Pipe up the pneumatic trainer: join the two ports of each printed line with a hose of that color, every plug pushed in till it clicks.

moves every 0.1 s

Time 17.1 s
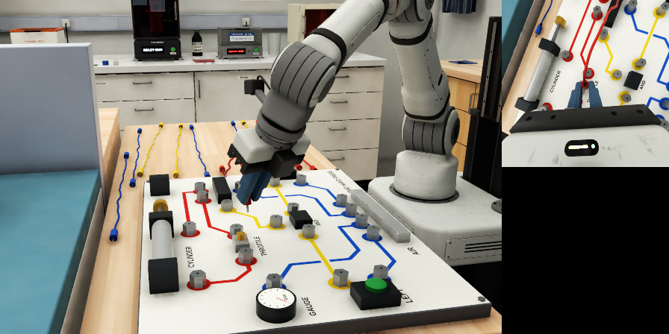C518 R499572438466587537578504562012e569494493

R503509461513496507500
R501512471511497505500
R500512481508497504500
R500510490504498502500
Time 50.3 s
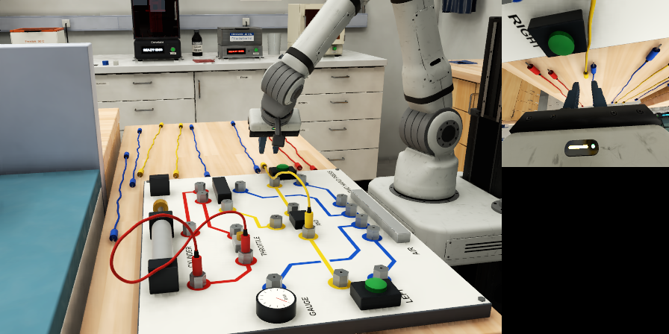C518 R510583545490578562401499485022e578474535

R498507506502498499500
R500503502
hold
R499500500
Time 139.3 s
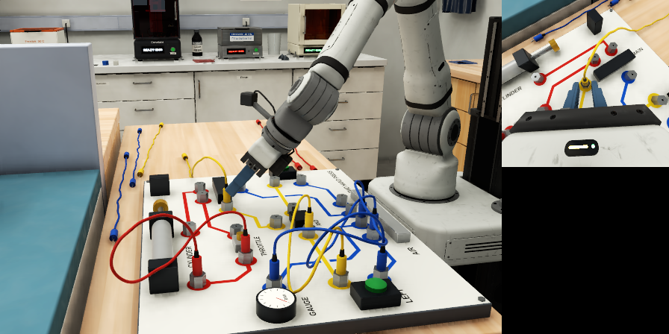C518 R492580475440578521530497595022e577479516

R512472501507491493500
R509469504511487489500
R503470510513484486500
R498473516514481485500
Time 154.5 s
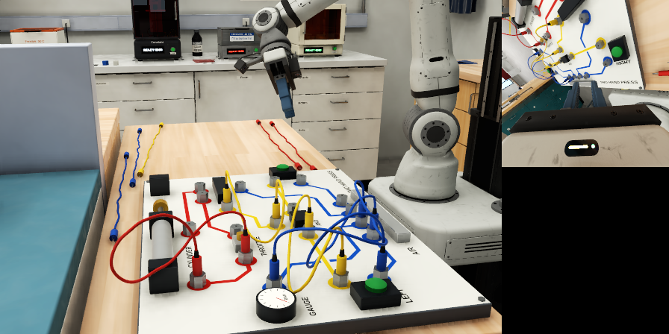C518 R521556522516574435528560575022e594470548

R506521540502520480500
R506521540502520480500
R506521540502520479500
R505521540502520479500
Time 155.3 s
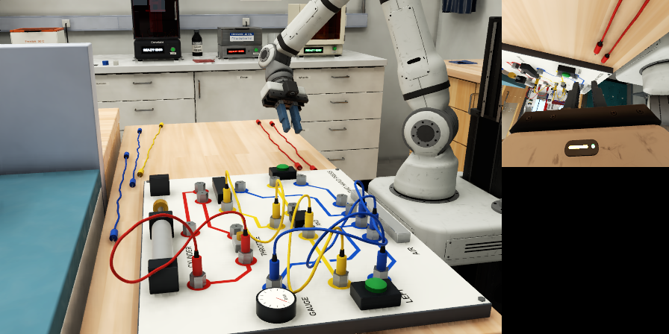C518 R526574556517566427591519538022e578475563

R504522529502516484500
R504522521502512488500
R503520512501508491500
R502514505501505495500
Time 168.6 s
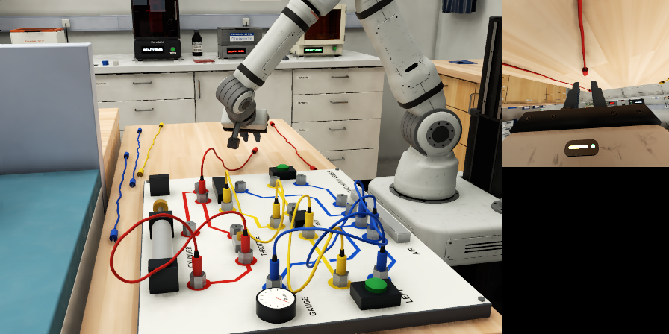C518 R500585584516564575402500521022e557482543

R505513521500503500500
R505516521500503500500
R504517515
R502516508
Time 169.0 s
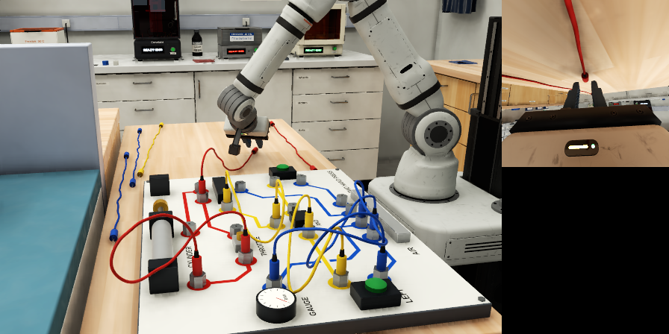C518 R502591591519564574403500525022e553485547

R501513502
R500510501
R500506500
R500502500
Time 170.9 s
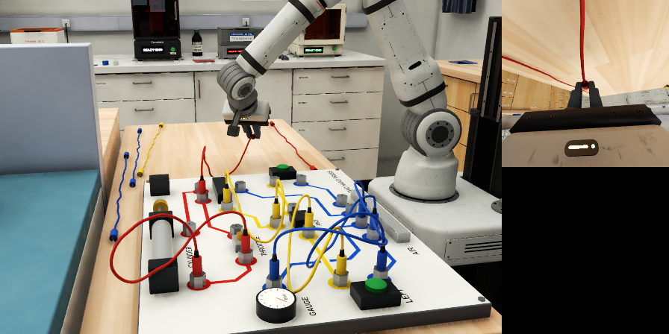C518 R501580578517574565403501524012e562480545

R497472455487499502500
R497473452487499502500
R497474450487499502500
R497474450486499502500
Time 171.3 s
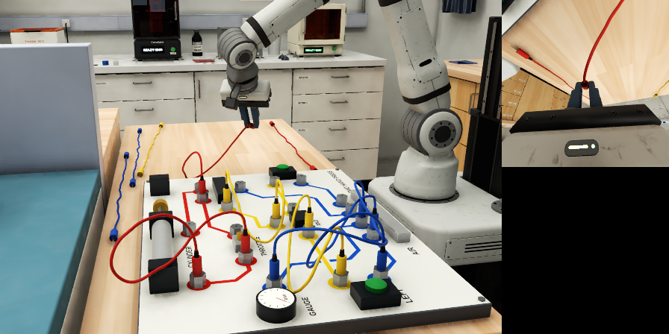C518 R500569557513585550402502521012e572475542

R497475450486499502500
R496475450486499502500
R497475450487499502500
R497474450487499502500
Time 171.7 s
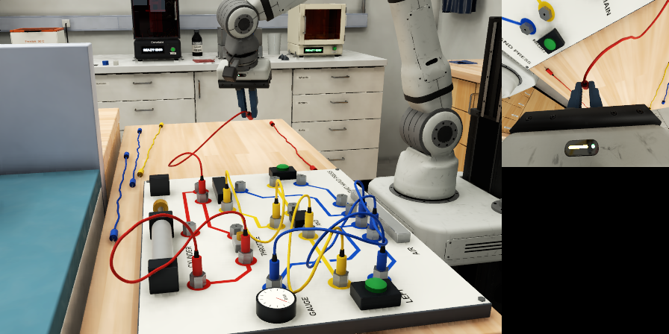C518 R499558536509594533402503519012e578474540

R497474450486499502500
R496475450486499502500
R496474450486499502500
R497474450486499502500
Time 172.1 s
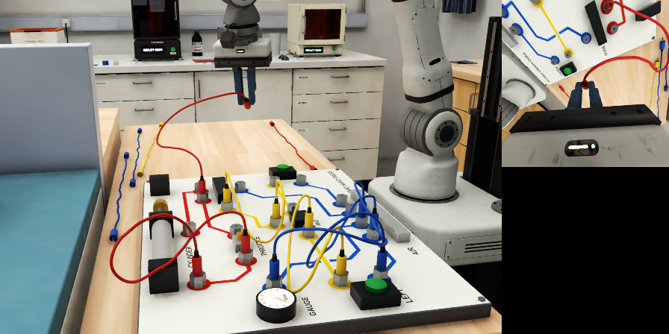C518 R498546514506599513401503516012e580473538

R497474450487499502500
R497474449487499502500
R496475449486499502500
R497476449486499502500
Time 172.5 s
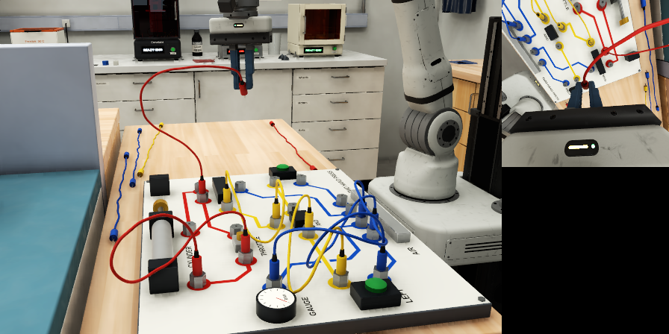C518 R496535492502600494401503514012e579474535

R497478448486499502500
R496483446486499503500
R496489446485499503500
R497500447485499502500
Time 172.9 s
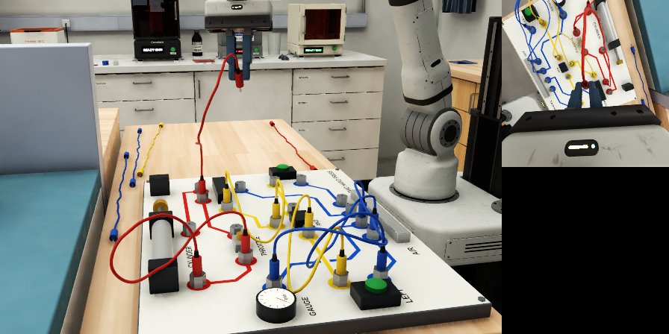C518 R495529472500597476401502512012e577475531

R497510451485499502500
R497523459485499503500
R498534468484499503500
R499543479485499502500
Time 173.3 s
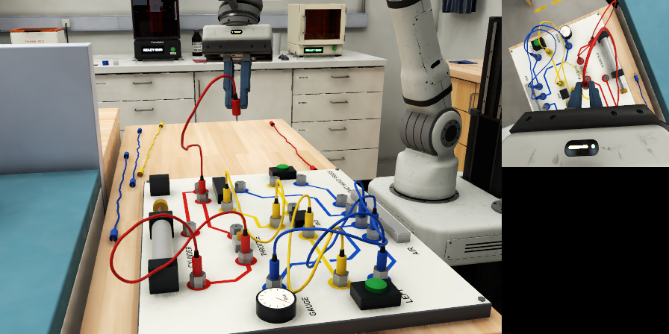C518 R495540452497588453400501509012e575476528

R499549488487499502500
R499552495490499502500
R499552498492499502500
R500549499493500501500
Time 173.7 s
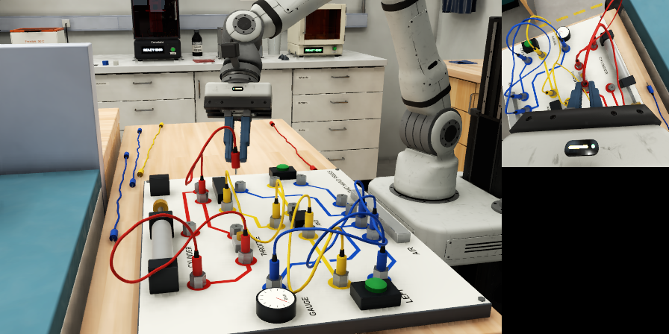C518 R494561450496580440400500507012e571478527

R500545498495500501500
R500537498497500501500
R500528497498500501500
R501517497
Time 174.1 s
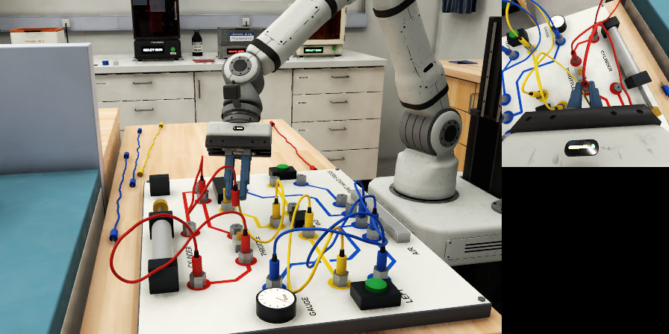C518 R494576449495577437400499507012e566481524

R501509498
R500504499
hold
hold
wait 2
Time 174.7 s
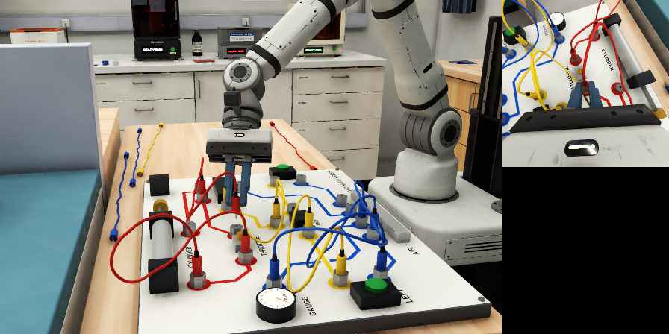C518 R494578448495577437400499507012e565482523

R500503500
R500506500
R500507500
R501507500
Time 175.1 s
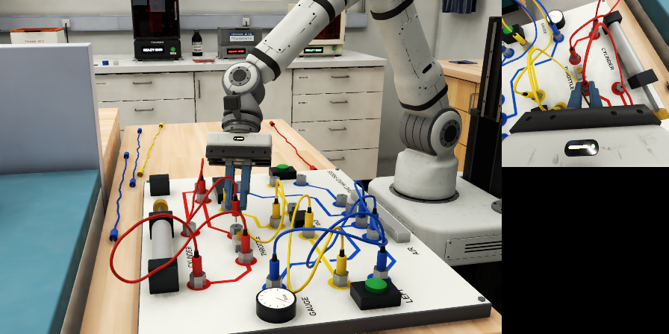C518 R494579448495577437400499507012e564482523

R501506500
R500506500
R500505500
R500504500
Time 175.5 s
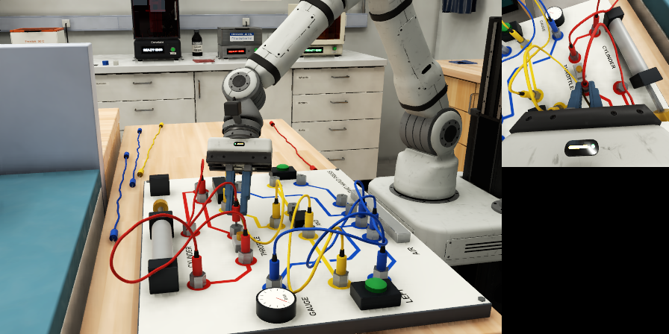C518 R494582448495577436400499507012e563483522

hold
hold
R500506500
R500510500
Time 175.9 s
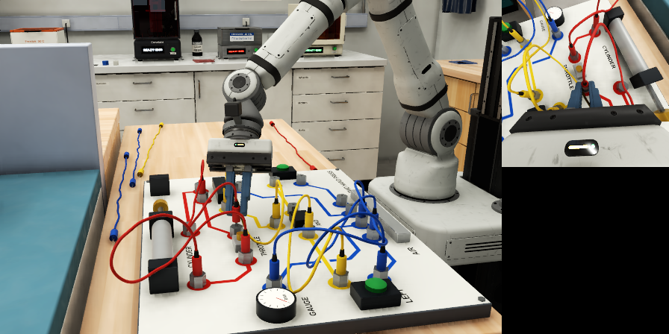C518 R494582448494577436400499507012e562483522

R500515500
R500518500
R500518500
R500519500
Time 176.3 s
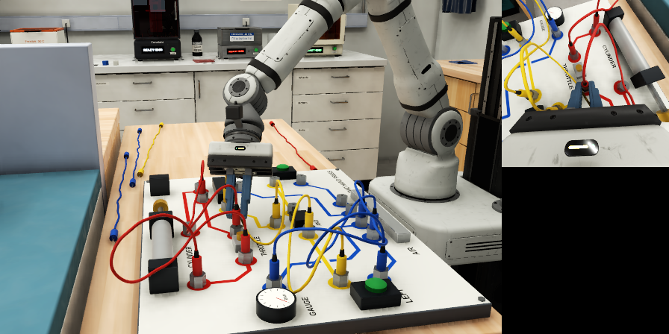C518 R494583448494575434400498507012e561483522

hold
hold
R500514500
R500507500
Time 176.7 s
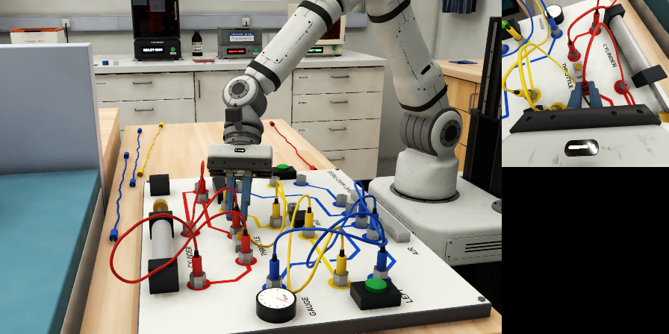C518 R494584448494576435400499507012e561484522

R500502500
R500499500
R500498500
hold
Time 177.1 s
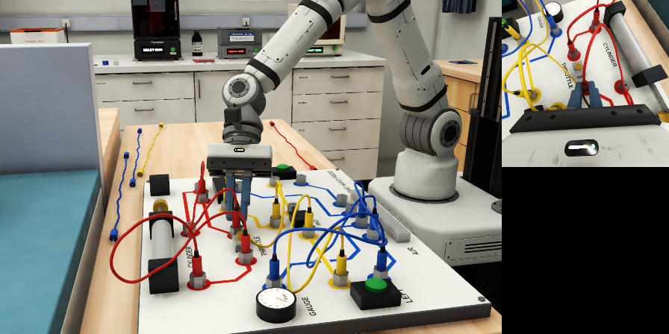C518 R494584448495577437400499507012e562484522

hold
R500499500499500500510
hold
R500500500
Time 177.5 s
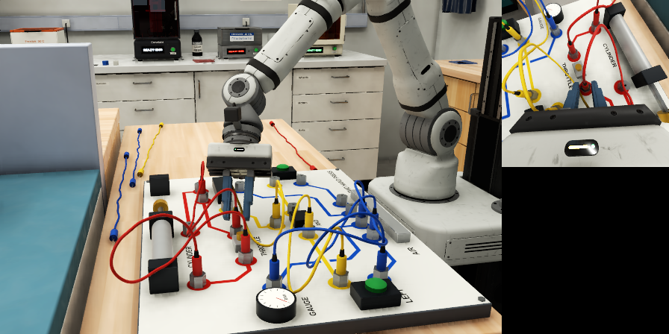C518 R494584448495577436400499507022e562483522

R500500501
R500498504
R500493507
R501485511500501499500
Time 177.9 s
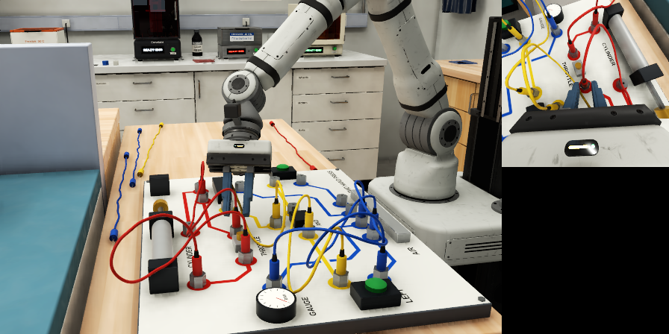C518 R494582450495577436400499507022e562483523

R502476514501502497500
R502465515501504495500
R501457513500506494500
R501451508500508492500
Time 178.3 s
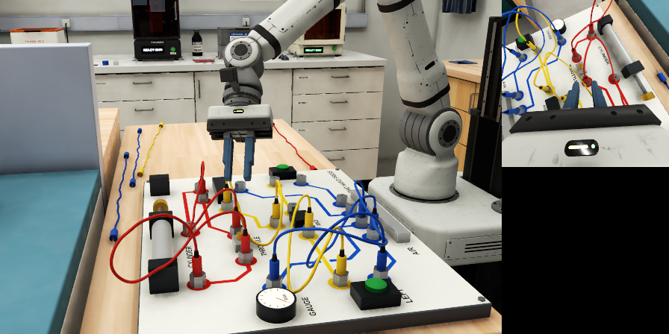C518 R495566456496577437401507514022e569478528

R500449504501510490500
R499447503501511489500
R498448504500512488500
R495452507500513486500
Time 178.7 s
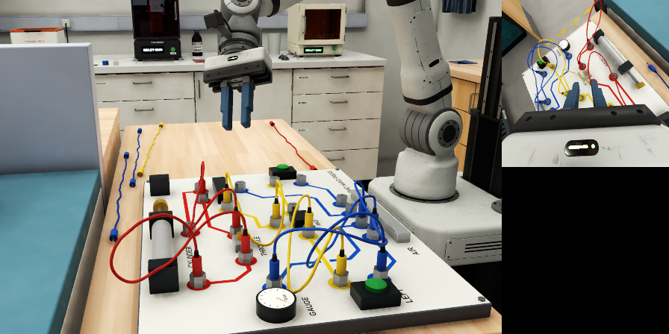C518 R494544458499579438408523531022e576475532

R491459511501515484500
R485471518501517483500
R480482525501519481500
R476494530501520480500
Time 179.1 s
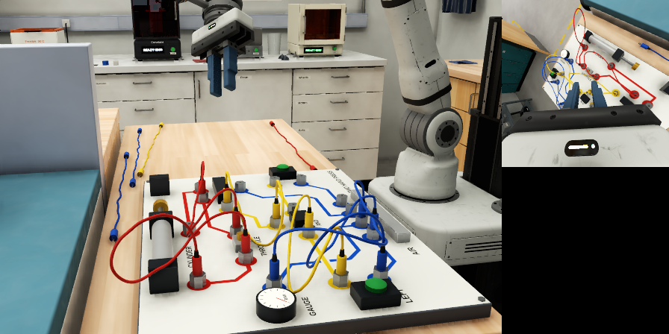C518 R487533467504579439428544554022e573476534

R474503532501521479500
R473509533501521479500
R473514533501521479500
R473518533501521480500
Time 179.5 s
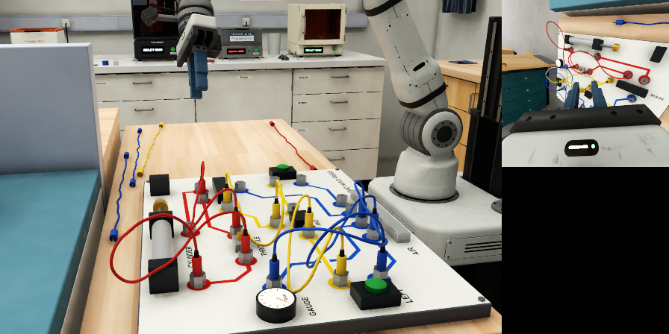C518 R476537481509578438465560572022e562480536

R474519533501521480500
R475521533501521479500
R474523532501521479500
R474524532501521480500
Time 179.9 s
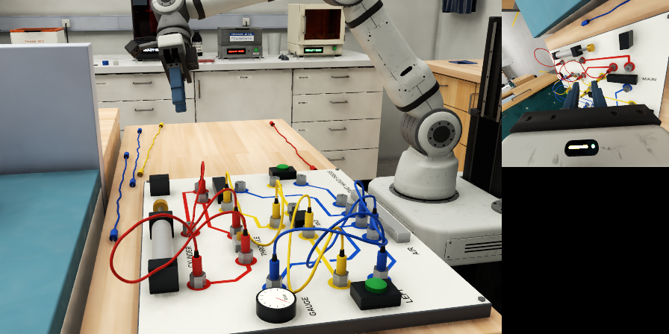C518 R464546495514576436508564577022e549487541

R474524531501520480500
R475524531501520480500
R474524531501521479500
R475523531501521479500
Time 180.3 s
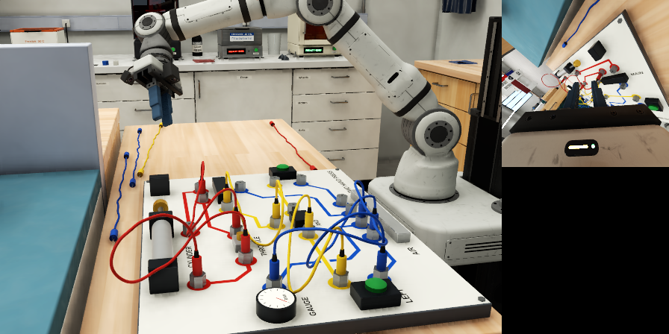C518 R453557509516572432550553568022e537498547

R474524531501521480500
R474525531502521480500
R474524531501521479500
R474524531501521480500
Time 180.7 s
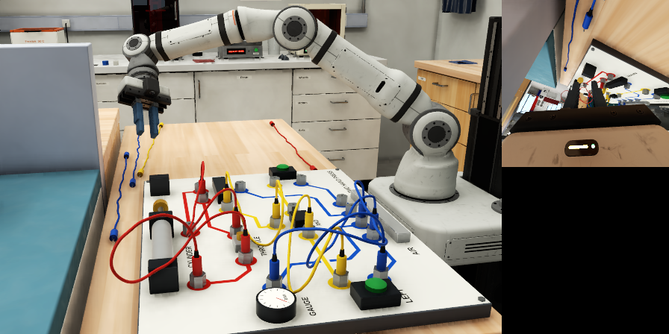C518 R442567522516568428582532548022e525512554

R475525530501520480500
R477525526501519482500
R480526522501517484500
R485523515501513488500
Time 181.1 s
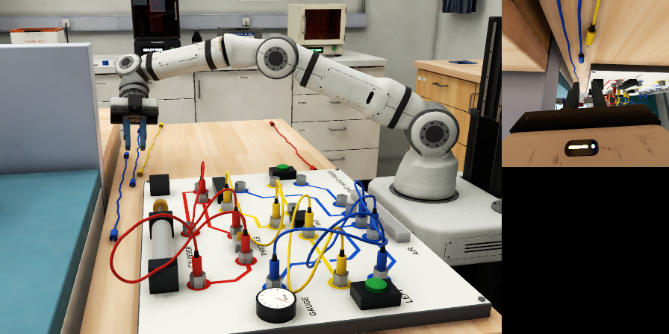C518 R433577532514565426596510527022e516529561

R490521508500509491500
R494515502500505495500
R498509501500502498500
hold
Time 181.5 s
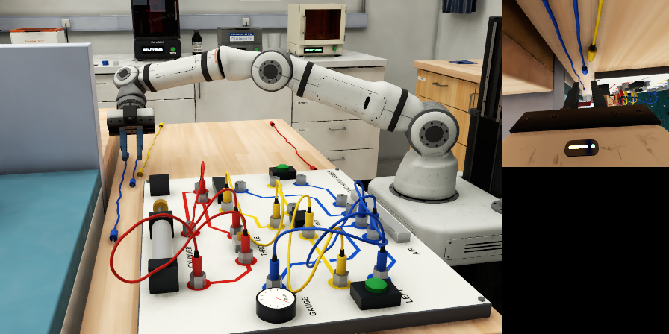C518 R430584534514564425598501519022e513536563

R500501500
hold
hold
hold
R501503493
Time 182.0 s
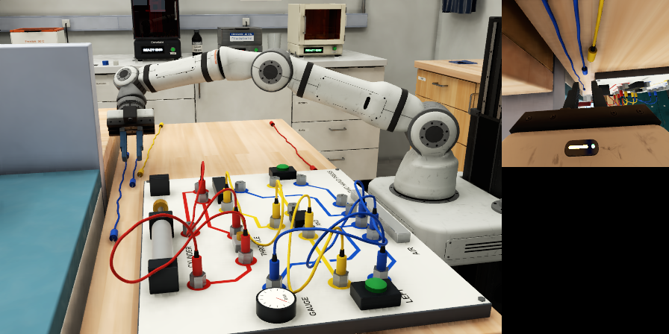C518 R430584534514564425598501519022e513537563

R502508486
R503513481
R503516480
R502517485
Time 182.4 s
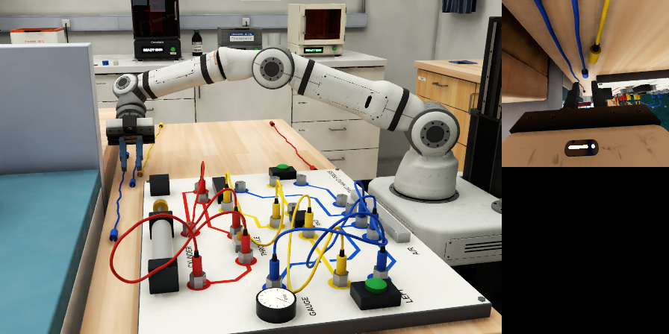C518 R431589527514564425598501519022e513534559

R501516492
R501513498
R501510500
R501506500
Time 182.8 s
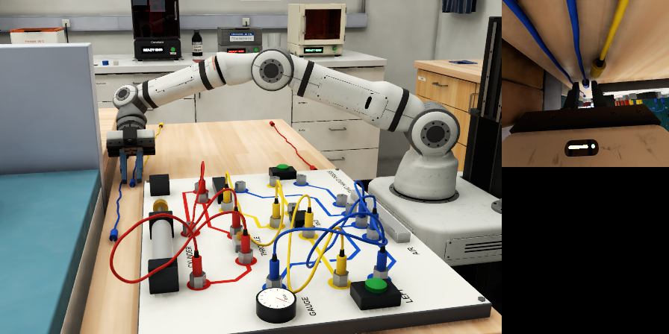C518 R431595525514564425598501519022e513535558

R500502500
hold
R500501500500500500477
hold
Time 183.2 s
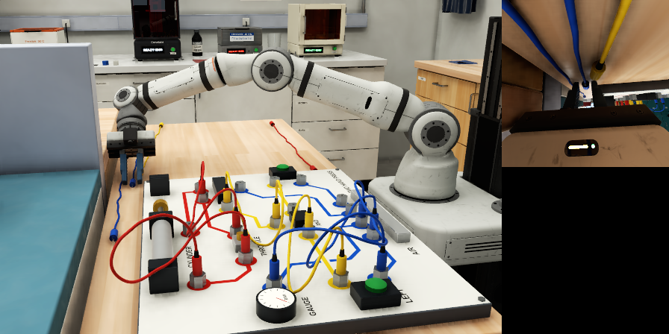C518 R431595525514564424598501519022e513536558

hold
hold
hold
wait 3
R500497500501500500500
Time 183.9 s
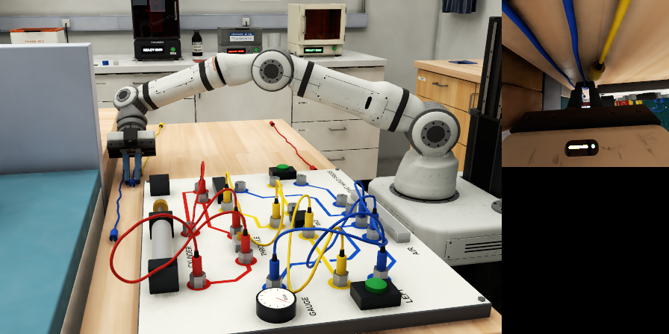C518 R432595525514564424598501519012e513536559

R502491500502500501500
R507481499505499502500
R513473498508499503500
R521468497513498504500
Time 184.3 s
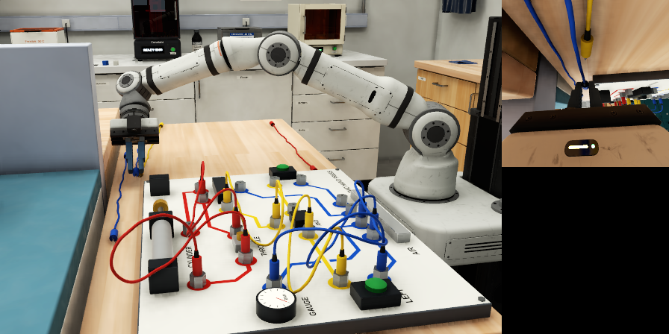C518 R435587524512571431598503520012e517526557

R530467497517497505500
R538470496520497506500
R543476495522497507500
R546481494522497507500
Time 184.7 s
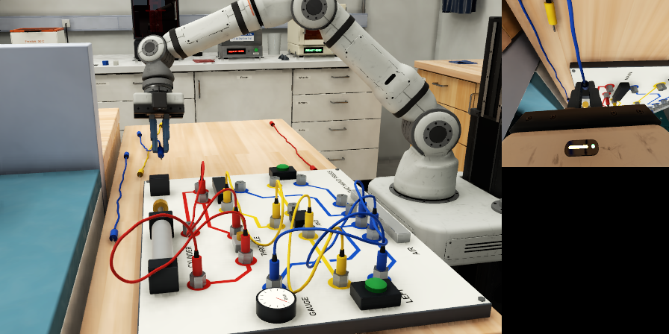C518 R452575522506589455597506525012e534500549

R549486493522497506500
R550489493521497506500
R550490493521497506500
R551491493520497506500
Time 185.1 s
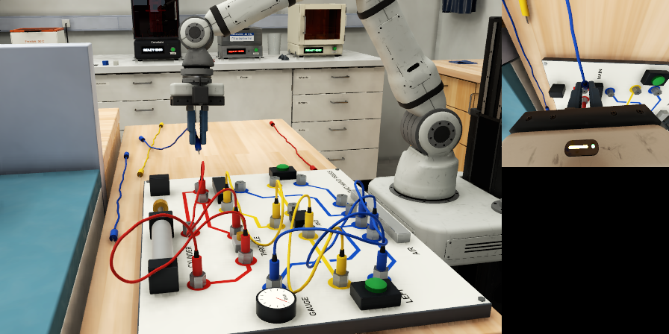C518 R473571519498599485595506531012e557482541

R551492492520497506500
R551492493520497506500
R551492493520497506500
R550494493521497506500
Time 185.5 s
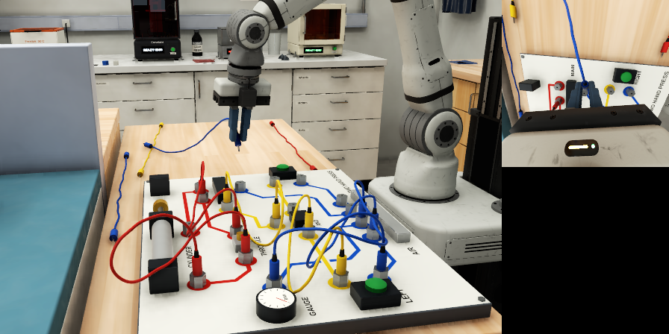C518 R495568516488598514593506537012e579473538

R550497493521498506500
R549502493521498506500
R548506493521497506500
R543511494519497506500
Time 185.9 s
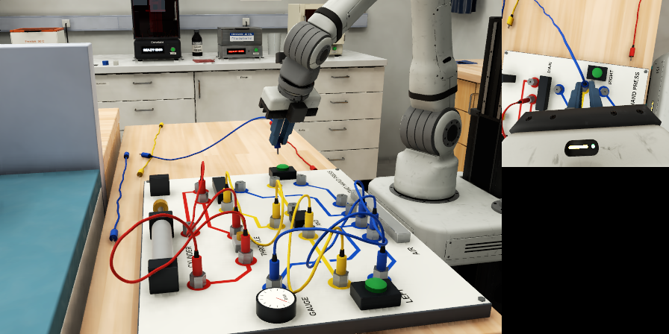C518 R516569513478588543591503542012e592471537

R537515496516498505500
R527517499513499504500
R518517501509499503500
R510513502505500501500
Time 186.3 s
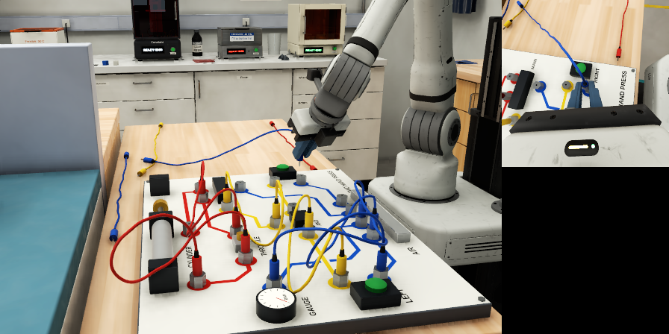C518 R527576513472577557590501544012e592471532

R505508502502500500500
hold
R500501500
hold
R500500500
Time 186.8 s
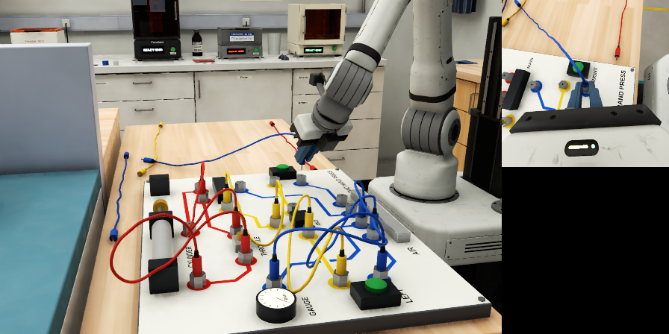C518 R527578513472577557590500544012e591472531

hold
hold
R500503500
R500506500
R500507500
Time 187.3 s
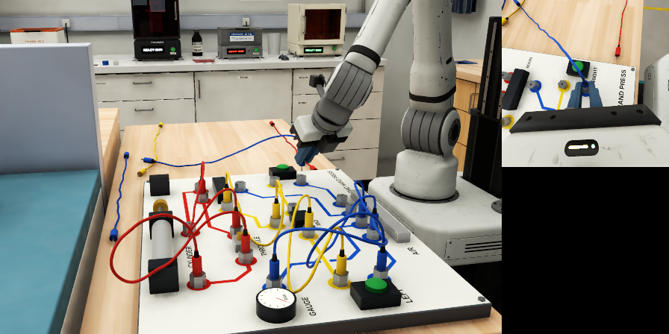C518 R527579513472577557590500544012e591472530

R500507500
R500506500
R500506500
R500505500
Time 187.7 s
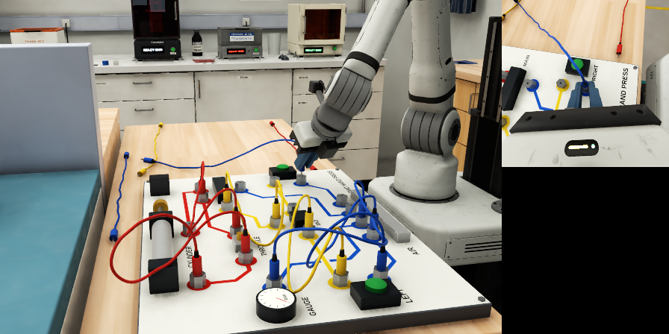C518 R527582513472577557590500544012e589472528

R500503500
hold
hold
R500506500
R500510500
